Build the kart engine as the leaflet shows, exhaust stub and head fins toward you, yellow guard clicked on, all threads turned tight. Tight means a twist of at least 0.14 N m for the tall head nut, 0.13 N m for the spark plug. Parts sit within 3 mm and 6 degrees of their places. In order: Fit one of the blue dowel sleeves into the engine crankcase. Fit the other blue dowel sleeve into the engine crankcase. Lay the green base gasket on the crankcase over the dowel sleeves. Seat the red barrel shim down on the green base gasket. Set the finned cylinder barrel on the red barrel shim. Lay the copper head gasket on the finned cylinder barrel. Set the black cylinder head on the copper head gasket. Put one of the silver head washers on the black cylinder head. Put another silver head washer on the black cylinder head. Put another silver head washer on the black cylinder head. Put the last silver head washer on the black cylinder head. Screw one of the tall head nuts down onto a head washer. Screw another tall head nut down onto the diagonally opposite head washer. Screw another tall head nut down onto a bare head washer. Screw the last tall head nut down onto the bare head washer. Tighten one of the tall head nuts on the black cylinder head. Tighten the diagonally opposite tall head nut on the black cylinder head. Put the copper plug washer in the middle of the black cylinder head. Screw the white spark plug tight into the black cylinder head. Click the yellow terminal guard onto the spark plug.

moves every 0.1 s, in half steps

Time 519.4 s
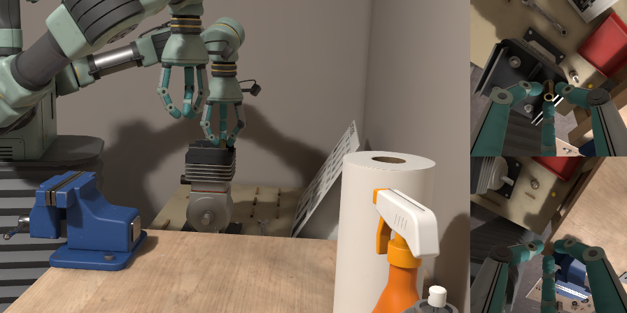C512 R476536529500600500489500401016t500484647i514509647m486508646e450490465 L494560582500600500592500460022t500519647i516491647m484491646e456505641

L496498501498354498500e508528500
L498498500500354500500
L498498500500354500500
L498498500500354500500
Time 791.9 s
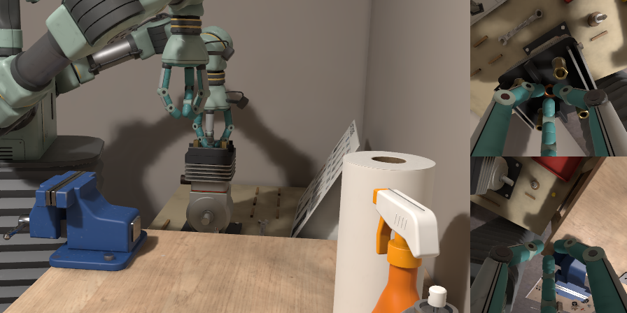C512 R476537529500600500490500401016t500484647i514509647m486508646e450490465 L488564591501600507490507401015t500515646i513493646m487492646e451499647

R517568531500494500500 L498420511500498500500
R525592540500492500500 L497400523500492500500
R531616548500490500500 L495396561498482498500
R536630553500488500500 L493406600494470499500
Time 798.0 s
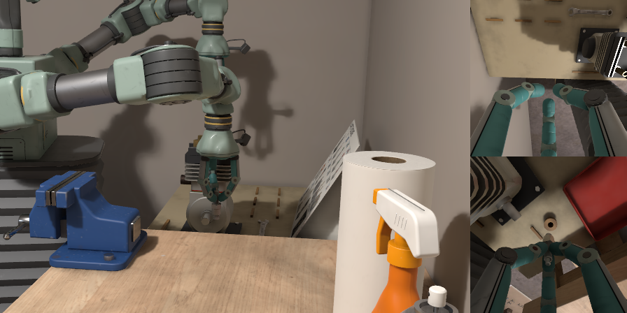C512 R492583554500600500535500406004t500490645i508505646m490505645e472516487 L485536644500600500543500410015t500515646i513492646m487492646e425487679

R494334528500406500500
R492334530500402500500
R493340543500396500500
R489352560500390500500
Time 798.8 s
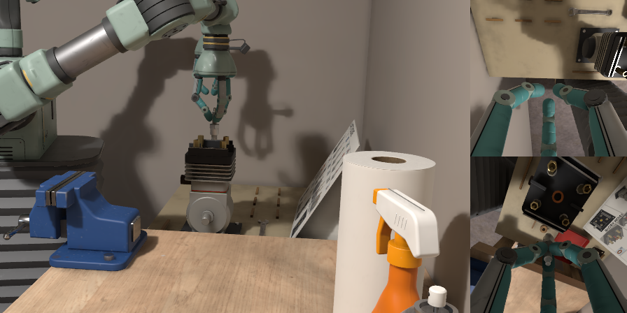C512 R489544577500600500600500493004t500490645i508505646m490505645e466488507 L485536644500600500543500410015t500515646i513492646m487492646e425487679

R484496614500422498500
R486504587500442498500
R491504551502466498500
R495500524502482500500
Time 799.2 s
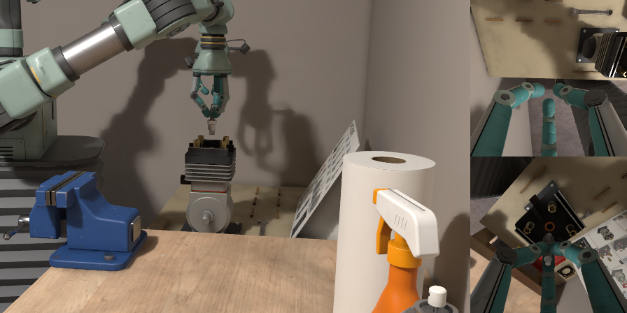C512 R487545590500600500597500524004t500490645i508505646m490505645e466487523 L485536644500600500543500410015t500515646i513492646m487492646e425487679

hold
hold
R498498498
hold
hold
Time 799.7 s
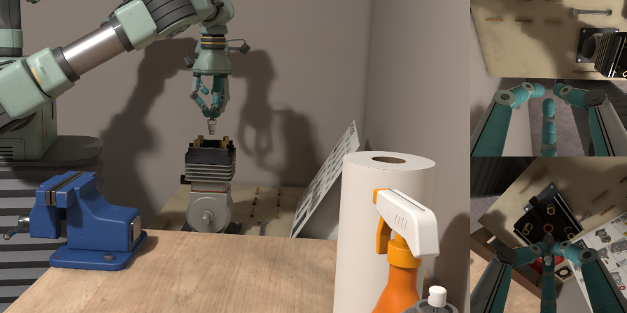C512 R487545591500600500597500526004t500490645i508505646m490505645e466488524 L485536644500600500543500410015t500515646i513492646m487492646e425487679

R497498497
R497498495
L497496497
hold
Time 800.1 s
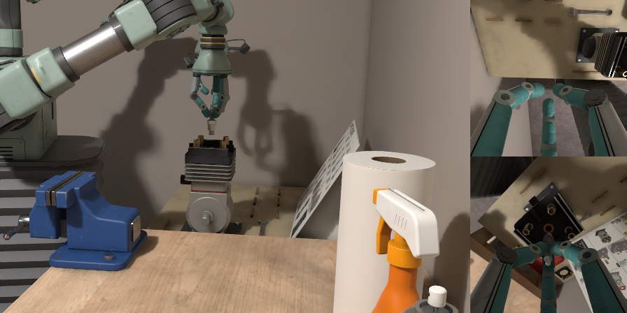C512 R487545591500600500597500526004t500490645i508505646m490505645e466488523 L485536644500600500543500410015t500515646i513492646m487492646e425487679

R497498497
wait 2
R498514498
R498532500
R498546500
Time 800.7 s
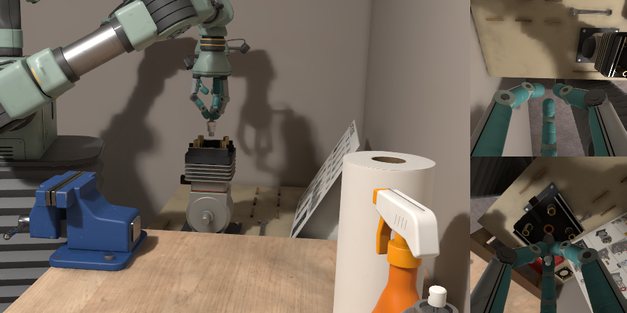C512 R487546591500600500597500525004t500490645i508505646m490505645e466489523 L485536644500600500543500410015t500515646i513492646m487492646e425487679

R498550498i480488485
R497542497
R497532497
R497524497
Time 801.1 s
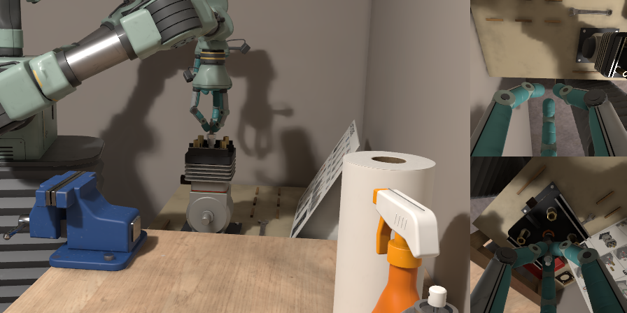C512 R487554591500600500597500525004t500490645i508505646m490505645e469493523 L485536644500600500543500410015t500515646i513492646m487492646e425487679

R498520498
R498514498
hold
Ri480487485m522488484
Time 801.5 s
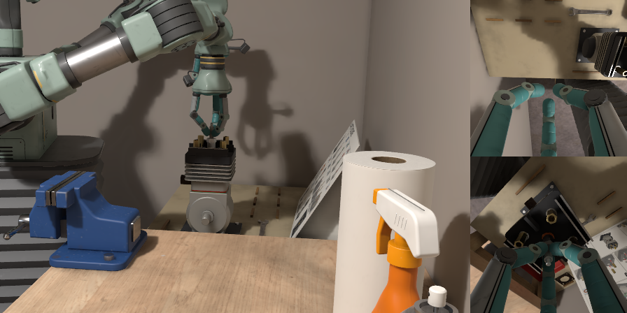C512 R487556591500600501597500525004t500490645i508505645m490506645e469494523 L485536644500600500543500410015t500515646i513492646m487492646e425487679

hold
hold
R497504497498516500500t500517489i479487484m523487483
R497504497498536500500
R497504497500576500500
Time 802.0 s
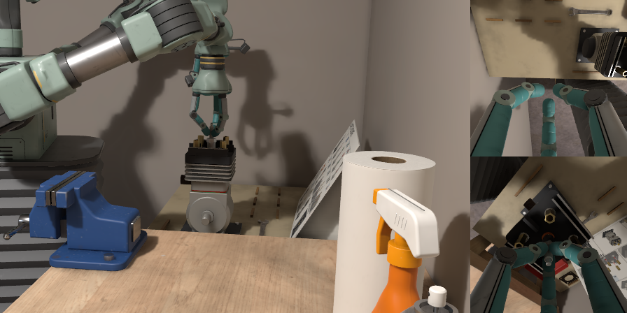C512 R487556591500600500599500516004t500490645i508504645m491506645e469494523 L485536644500600500543500410015t500515646i513492646m487492646e425487679

R497504497500610500500t500518489i477487483m524486482
R497504497500636500500t500520488i475486481m525485480
R497504497500648502500
R497504497500654502500
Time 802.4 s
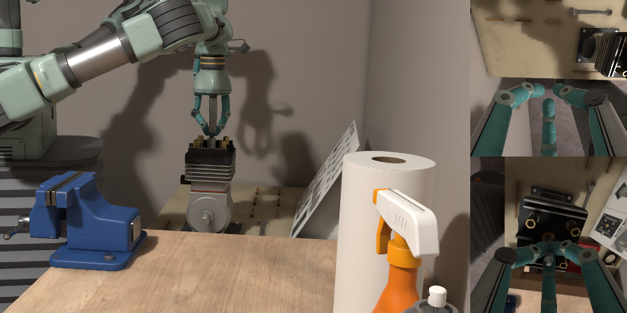C512 R487556591500600500586500450004t500490645i508504645m491506645e470495523 L485536644500600500543500410015t500515646i513492646m487492646e425487679

R497504497500656500500e508520500
R497504497500656500500
R495504497500656500500
R495504497500656502500
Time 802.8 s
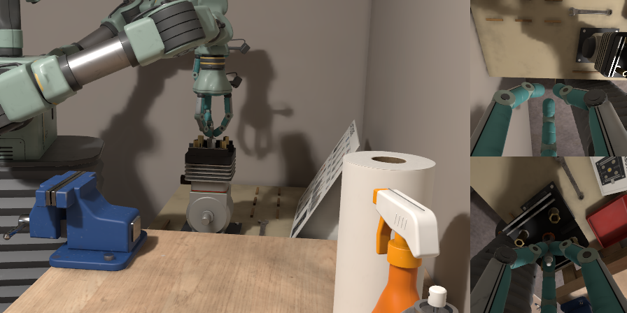C512 R487556591501600500521500402004t500490645i509504645m491506645e470497523 L485536644500600500543500410015t500515646i513492646m487492646e425487679

R495504497500656502500
R495504497500656502500
R495504497500656500500
R495504497500656500500
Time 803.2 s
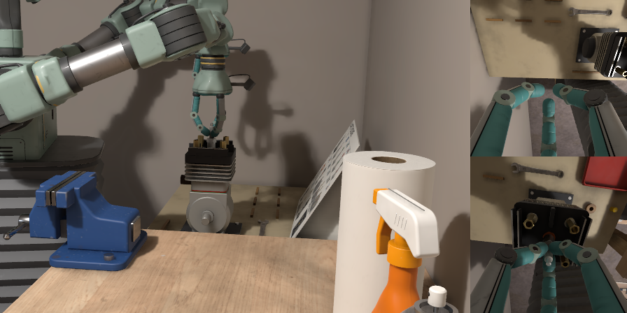C512 R487556591500600500443501418004t500490645i509504645m491506645e471498522 L485536644500600500543500410015t500515646i513492646m487492646e425487679

R496504499500656500500
R496504499500656502500i474487481m524484481
R496502499500654502500
R496502499500654502500e511528504
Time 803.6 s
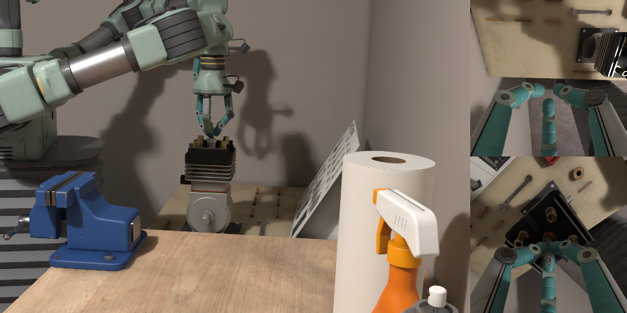C512 R487556591500600500401500486004t500490645i509504645m491505645e472500522 L485536644500600500543500410015t500515646i513492646m487492646e425487679

R496502499500654500500
R496504499500656500500
R496502499500656500500
R498502498500656502500
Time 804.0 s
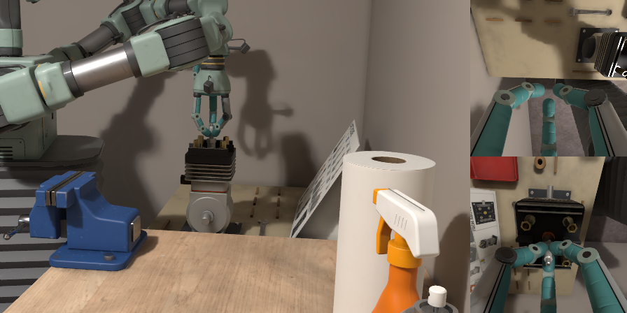C512 R487556591501600500423500563004t500490645i508504645m491505645e473503522 L485536644500600500543500410015t500515646i513492646m487492646e425487679

R498502498500656502500
R498502498500656500500
R498502498500656500500i474488482m524485482
R498502498500656500500
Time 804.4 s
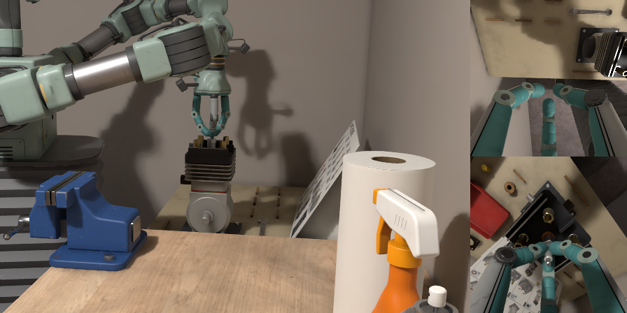C512 R487556591500600500494500600004t500490645i508504646m491505645e474506523 L485536644500600500543500410015t500515646i513492646m487492646e425487679

R498502498500648500500
R498502498500610500500
R498502498500566500500
hold
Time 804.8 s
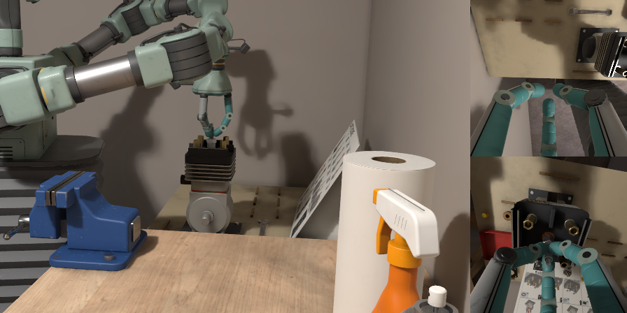C512 R487556591500600500548500587004t500490645i508504646m490505645e475509523 L485536644500600500543500410015t500515646i513492646m487492646e425487679

Rt500519489i475489482m524486482
hold
hold
R497502497500496500500t500510495i487494492m513492492
R499502496500492500500t500500499i500499500m500499500
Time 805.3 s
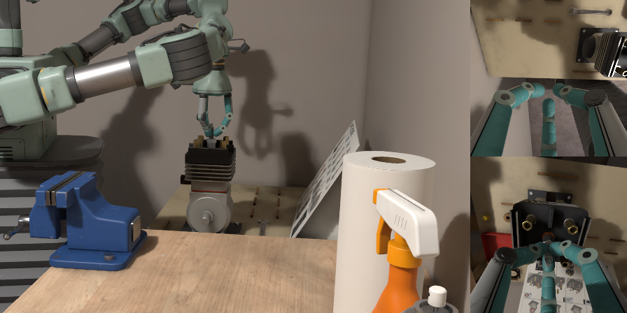C512 R487556591500600500550500586004t500490645i508505646m490506645e475509523 L485536644500600500543500410015t500515646i513492646m487492646e425487679

R499502496500478500500t500499500i501501500m499500500
R499502496500460500500t500497500i502501500m498501500
R499500496500426500500t500497500i503502500m497502500
R497498497500394500500t500497500
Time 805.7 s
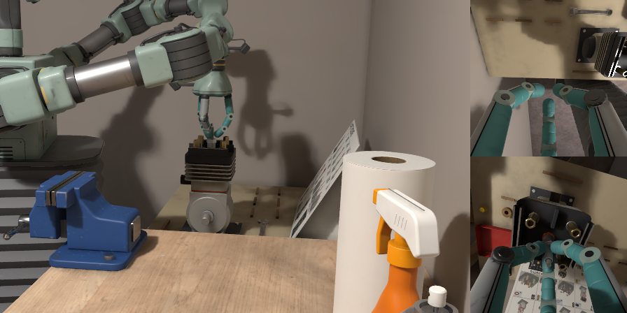C512 R487557591500600500534500594011t500487645i511506646m488507646e475508523 L485536644500600500543500410015t500515646i513492646m487492646e425487679

R497496497500372500500t500499500m499501500
R497496497500360500500t500499500i502502500m499501500
R498496498500356500500t500498500i503502500e496490501
R498496498500354500500t500497501m498501501
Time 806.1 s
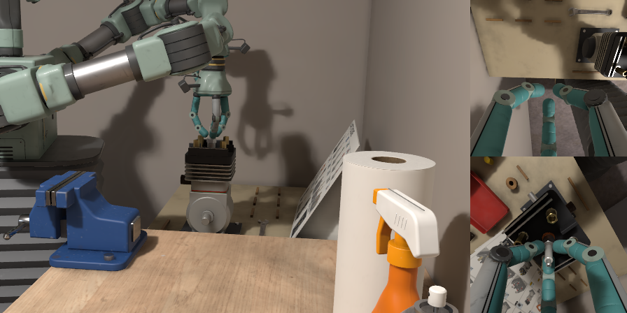C512 R487557591500600500465500594015t500485645i514508646m486508646e474505522 L485536644500600500543500410015t500515646i513492646m487492646e425487679

R498498498500354500500
R498498498500354500500
R497498497500356500500
R497498497500356500500
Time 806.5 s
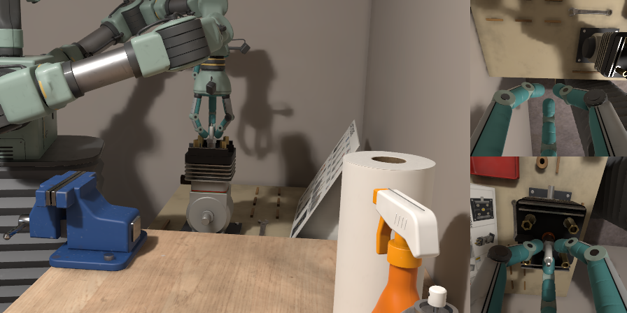C512 R487557591500600500409500542019t500483646i515509646m485509646e473503522 L485536644500600500543500410015t500515646i513492646m487492646e425487679

R497498497500356500500
R500498498500354500500
R498496498500354500500
R498498498500354500500
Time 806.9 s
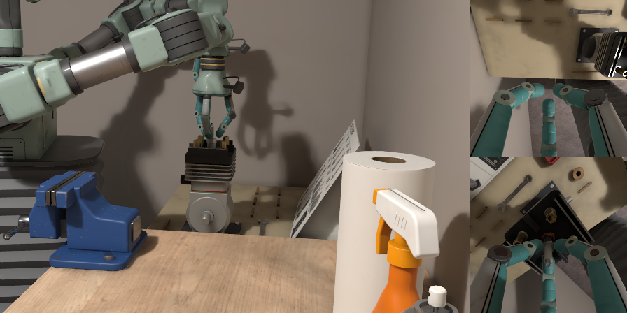C512 R487557591500600500406500466019t500483646i515509646m485509646e472500522 L485536644500600500543500410015t500515646i513492646m487492646e425487679

R497498497500354500500
R497498497500354500500
R497496497502354500500
R497498497500354500500
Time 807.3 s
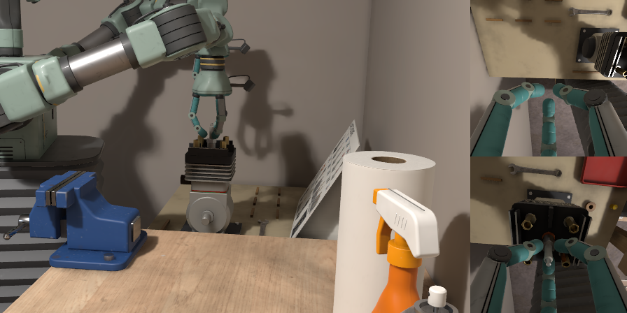C512 R487557591500600500457500410019t500483646i515509646m485509646e471498523 L485536644500600500543500410015t500515646i513492646m487492646e425487679

R497498497500354500500
R500498498500354500500
R498496498500354500500
R500498498500354500500
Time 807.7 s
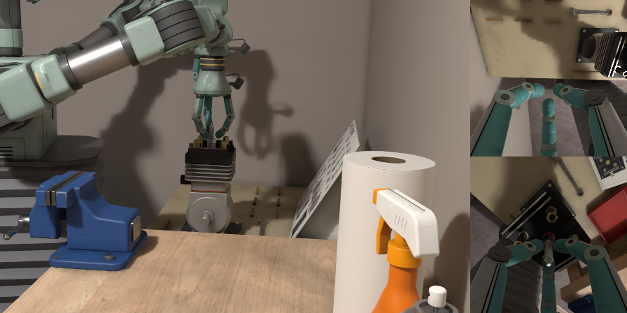C512 R487557591500600500533500406019t500483646i515509646m485509646e470496523 L485536644500600500543500410015t500515646i513492646m487492646e425487679

R497498497500354500500
R497498497500354500500
R497498497500354500500
R500496498500362500500
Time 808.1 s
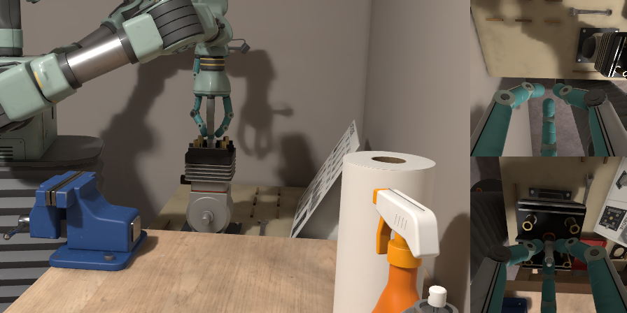C512 R487557591500600500590500456019t500483646i515509646m485509646e470495523 L485536644500600500543500410015t500515646i513492646m487492646e425487679

R498496498500398500500
R498496498500440500500
hold
hold
